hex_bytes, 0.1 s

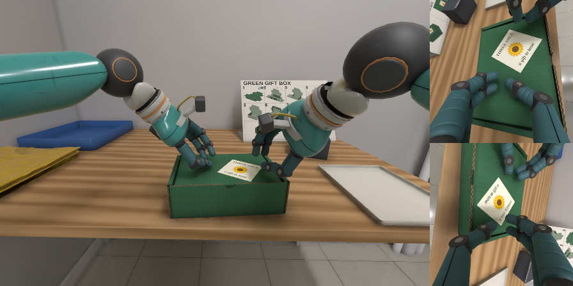R 101 148 360, -32 71 63, -18 -70 69, 14, tips 0 -16 146, 12 15 147, -12 15 147. L -19 165 398, 56 75 34, 4 39 -92, 11, tips 0 15 145, 12 -14 146, -12 -14 146. Base. Head 0 18. Camera 260, 0 31 95, 100 0 0

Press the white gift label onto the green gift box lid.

7E681380E81B884741E48800800800800800800800800800800800800800800800DFD800800800800800800800800800800800800800800
